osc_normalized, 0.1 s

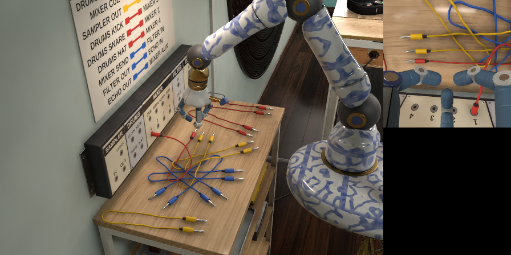R 548 5 130, 13 -8 -99, 48 88 -1, 20, tips 0 -18 133, 16 9 132, -15 9 132. Base. Camera 90 1079 896, 33 -76 -56, -93 -37 -5

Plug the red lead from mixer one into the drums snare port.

[0.047, -0.122, -0.029, 0.037, 0.030, -0.258, 0.72, 0.000, 0.000, 0.000, 0.000, 0.000, 0.000, 0.000, 0.000, 0.000, 0.000, 0.000, 0.000]
